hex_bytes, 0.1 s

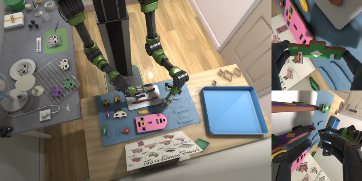R 51 1047 419, 87 49 6, 42 -80 43, 20, tips 0 -19 146, 12 18 146, -12 18 146. L 220 1075 361, -38 73 -57, 50 68 54, 108, tips 0 62 146, 12 -63 147, -12 -63 147. Base. Camera 1172, -1 92 39, 100 1 0

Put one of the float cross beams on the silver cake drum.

7E18077FA7AF79B8D4D648008008008008008008008008008157CF81284A7EC78A43E800800800800800800800800800800800800
